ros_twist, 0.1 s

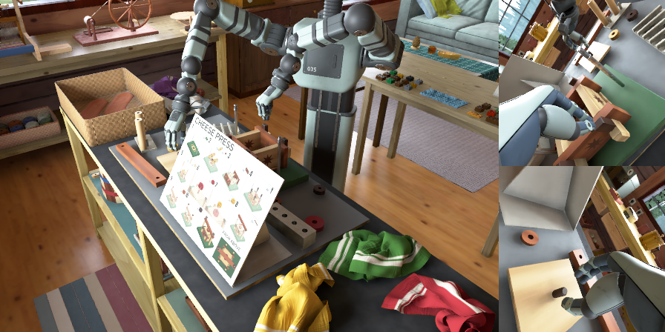R 554 -371 914, 0 0 -100, 100 -5 0, 33, tips 13 17 105, 20 62 105, 5 62 105, -8 34 55. L 369 -124 984, -1 4 -100, -83 56 3, 0, tips 12 -33 105, 14 -41 105, 5 -37 57, -8 -35 50. Base. Camera 1566 372 1633, -76 -35 -55, -42 91 0

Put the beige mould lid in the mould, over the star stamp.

right_twist: {linear: {x: 0.004, y: -0.003, z: -0.003}, angular: {x: 0.00, y: 0.00, z: 0.00}}
right_gripper: {position: 0.033}
right_thumb: {thumb_x: 0.000, thumb_y: 0.000, thumb_z: 0.000}
right_index: {index_x: 0.000, index_y: 0.000, index_z: 0.000}
right_middle: {middle_x: 0.000, middle_y: 0.000, middle_z: 0.000}
right_ring: {ring_x: 0.000, ring_y: 0.000, ring_z: 0.000}
left_twist: {linear: {x: 0.003, y: -0.002, z: -0.002}, angular: {x: 0.00, y: 0.00, z: 0.00}}
left_gripper: {position: 0.000}
left_thumb: {thumb_x: 0.009, thumb_y: -0.010, thumb_z: 0.000}
left_index: {index_x: 0.010, index_y: 0.010, index_z: 0.000}
left_middle: {middle_x: 0.000, middle_y: 0.000, middle_z: -0.014}
left_ring: {ring_x: 0.000, ring_y: 0.000, ring_z: -0.019}
cmd_vel: {linear: {x: 0.000, y: 0.000}, angular: {z: 0.00}}
